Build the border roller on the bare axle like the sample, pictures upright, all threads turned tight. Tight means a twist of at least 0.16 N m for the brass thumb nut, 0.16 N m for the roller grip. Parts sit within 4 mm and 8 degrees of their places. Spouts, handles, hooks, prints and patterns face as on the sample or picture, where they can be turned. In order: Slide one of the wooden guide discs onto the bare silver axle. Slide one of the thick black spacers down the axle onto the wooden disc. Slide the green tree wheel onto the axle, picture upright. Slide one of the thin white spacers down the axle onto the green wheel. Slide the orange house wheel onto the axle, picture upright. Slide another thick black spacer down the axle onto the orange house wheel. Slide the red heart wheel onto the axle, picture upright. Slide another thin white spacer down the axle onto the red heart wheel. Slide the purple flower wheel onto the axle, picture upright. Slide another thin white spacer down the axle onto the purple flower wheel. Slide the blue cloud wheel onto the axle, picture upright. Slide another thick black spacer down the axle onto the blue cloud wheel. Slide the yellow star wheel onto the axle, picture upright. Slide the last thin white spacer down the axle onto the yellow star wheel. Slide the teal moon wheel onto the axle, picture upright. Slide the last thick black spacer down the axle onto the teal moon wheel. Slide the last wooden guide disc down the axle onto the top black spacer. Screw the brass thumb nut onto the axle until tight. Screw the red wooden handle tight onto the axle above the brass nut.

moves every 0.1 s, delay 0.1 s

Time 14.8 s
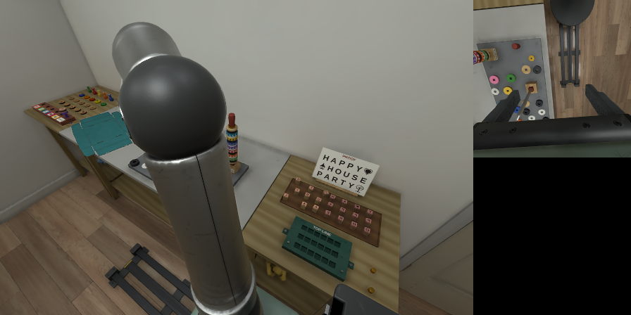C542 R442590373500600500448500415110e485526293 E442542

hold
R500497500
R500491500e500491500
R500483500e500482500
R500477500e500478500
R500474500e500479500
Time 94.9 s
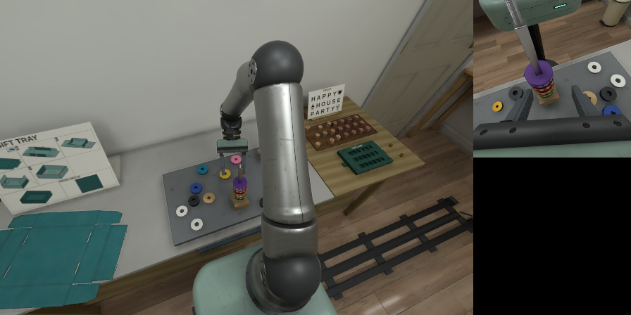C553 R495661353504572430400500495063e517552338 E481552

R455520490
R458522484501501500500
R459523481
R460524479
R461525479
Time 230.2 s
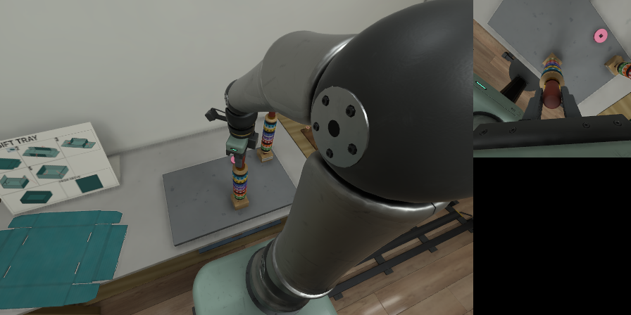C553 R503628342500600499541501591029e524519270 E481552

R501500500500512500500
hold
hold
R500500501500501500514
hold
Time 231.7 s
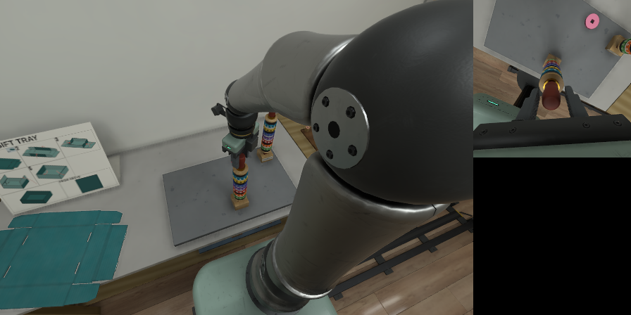C553 R503628342500600500560500580053e524519270 E481552

R499493500
R499481500500499500500
R496469503500496500500
R490460509500491500500
R486463513500488500500
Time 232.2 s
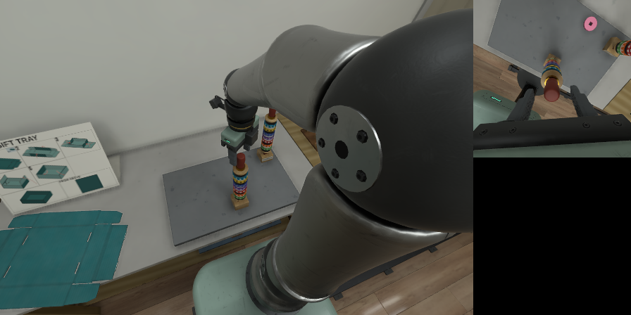C553 R502617344500600500556500583060e524519265 E481552

R485475514499487500500
R485484515499487500500
R485486515500487500500
R484487514500486500500
R483491515500485500500
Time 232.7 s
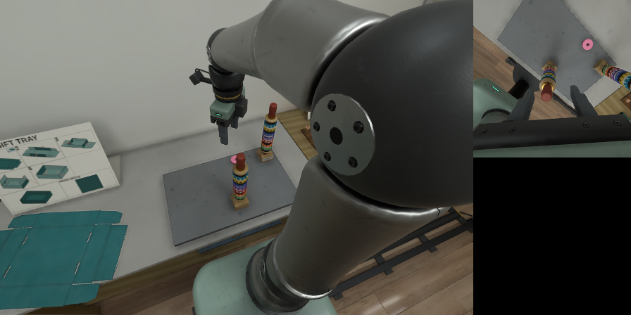C553 R493604351500600499533501594060e523519272 E481552

R486496513500489500500
R493498506500495500500
hold
hold
hold
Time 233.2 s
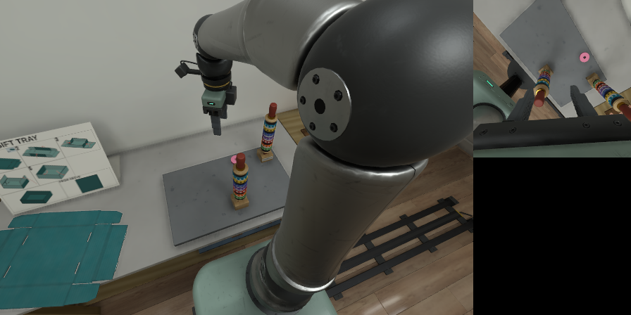C553 R489602356500600499520501598060e523520276 E481552

hold
hold
hold
hold
hold
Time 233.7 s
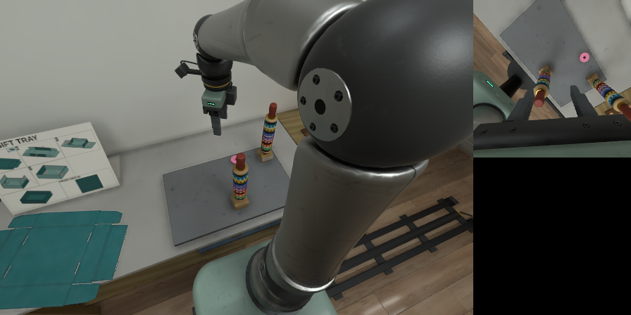C553 R489603356500600499520501598060e523520276 E481552

hold
hold
hold
hold
hold
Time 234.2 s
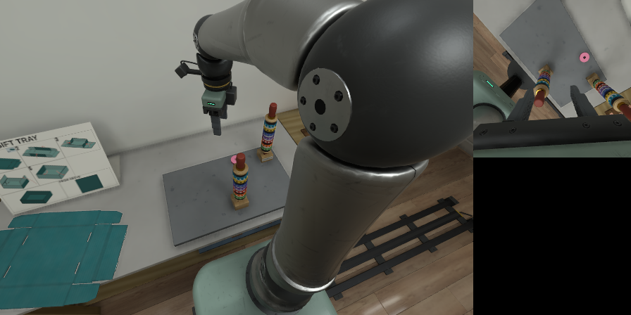C553 R489603356500600499520501598060e523520276 E481552

done
